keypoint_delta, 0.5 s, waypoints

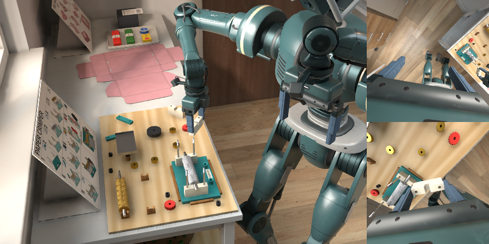R 7 922 1276, 0 100 0, 45 0 89, 73. L 239 587 789, 0 100 0, -66 0 75, 110. Base. Camera 1065, -2 58 81, 100 4 0

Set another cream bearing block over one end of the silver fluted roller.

R470470445466500551534500449 L500500500
